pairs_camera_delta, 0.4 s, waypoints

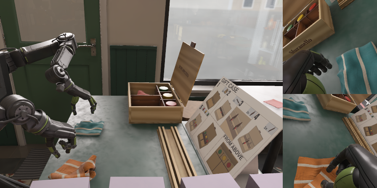R -254 188 685, -4 92 39, 72 -24 65, 8, tips 15 30 124, 16 63 125, 6 44 74, -10 40 66, -22 39 60. L -278 85 1021, -4 90 43, -95 10 -29, 65, tips 15 -7 125, 21 -87 126, 4 -87 126, -13 -87 122, -27 -88 109. Base. Camera 1347, 4 -92 -38

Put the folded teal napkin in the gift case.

R: grip=+1 thumb thumb_x=+1 thumb_y=-1 thumb_z=+0 index index_x=+0 index_y=+0 index_z=+0 middle middle_x=+0 middle_y=-1 middle_z=-1 ring ring_x=+0 ring_y=+0 ring_z=+0 little little_x=+0 little_y=+0 little_z=+0 | L: position x=+35 y=+32 z=-36 rotation rx=-2.5 ry=+12.7 rz=+5.2 grip=+7 thumb thumb_x=+0 thumb_y=+5 thumb_z=+0 index index_x=+0 index_y=-4 index_z=+0 middle middle_x=+0 middle_y=-4 middle_z=+0 ring ring_x=+0 ring_y=-6 ring_z=+0 little little_x=+0 little_y=-5 little_z=-1 | base forward=+0 left=+0 turn_left=+0.0
